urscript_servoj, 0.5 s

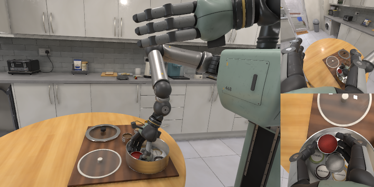R joints 106 19 -128 117 -50 -28 -99, 527 -67 810, 46 10 -88, 19 -98 -1, 53, tips 0 -35 145, 23 31 146, 0 36 147, -23 32 147. L joints 71 59 -18 133 -71 -9 -151, 538 158 1287, 77 -60 -23, -61 -79 0, 126, tips 0 76 145, 23 -74 147, 0 -74 147, -23 -74 147. Torso joints 669. Base. Camera 650 519 1249, -20 -94 -26, -98 20 3
servoj([1.8446, 0.3386, -2.2258, 2.0438, -0.8721, -0.4902, -1.7359]) # right
rq_move(147) # right
set_thumb([0.000, -0.035, 0.145]) # right
set_index([0.023, 0.031, 0.146]) # right
set_middle([0.000, 0.036, 0.147]) # right
set_ring([-0.023, 0.032, 0.147]) # right
servoj([1.2441, 1.0303, -0.3144, 2.3135, -1.2476, -0.1551, -2.6412]) # left
rq_move(0) # left
set_thumb([0.000, 0.076, 0.145]) # left
set_index([0.023, -0.074, 0.147]) # left
set_middle([0.000, -0.074, 0.147]) # left
set_ring([-0.023, -0.074, 0.147]) # left
set_torso([0.669])
set_base([0.000, 0.000, 0.0000])

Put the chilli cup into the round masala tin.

servoj([1.8273, 0.3434, -2.2165, 2.0377, -0.8783, -0.4999, -1.7445]) # right
rq_move(133) # right
set_thumb([0.000, -0.039, 0.145]) # right
set_index([0.023, 0.035, 0.146]) # right
set_middle([0.000, 0.039, 0.147]) # right
set_ring([-0.023, 0.036, 0.147]) # right
servoj([1.2413, 1.0311, -0.3139, 2.3149, -1.2462, -0.1559, -2.6416]) # left
set_base([0.000, 0.000, 0.0001])
